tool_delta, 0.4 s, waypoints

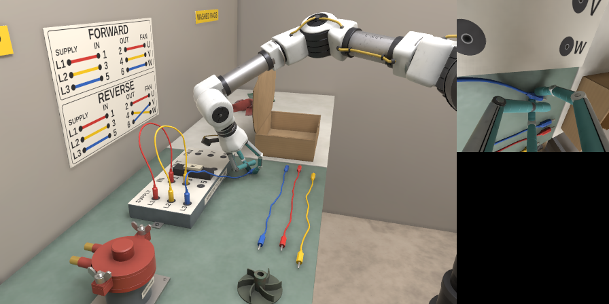R 72 505 1016, 37 84 41, 56 -55 62, 21, tips 0 28 181, 10 4 199, -11 4 198. Base. Camera 514, 0 40 92, 100 0 0

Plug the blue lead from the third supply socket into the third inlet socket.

R500503492500500500485t500501500i487495495m513495495 B500500500
